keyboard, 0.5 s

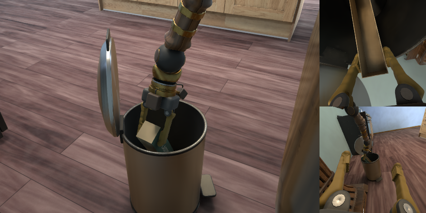R 523 197 435, -89 7 44, 43 41 80, 100. L -32 492 540, -24 92 -30, 85 5 -52, 47. Camera 848, -1 59 80, 100 2 0

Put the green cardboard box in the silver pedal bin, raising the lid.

L> a2 f50 s1 i1 e1 x2
